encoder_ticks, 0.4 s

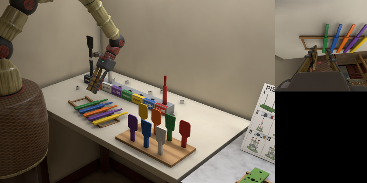R joints 9 38 24 84 0 67 0, 490 -70 92, -56 9 -82, -15 -99 0, 30. Torso joints 276. Base. Camera -670 -1440 889, 67 61 -42, 67 -74 0
2149,2484,2327,3007,2048,2813,2048,30,276,0,0,2048

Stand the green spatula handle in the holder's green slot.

2182,2549,2322,2972,2051,2907,2048,30,277,0,0,2048
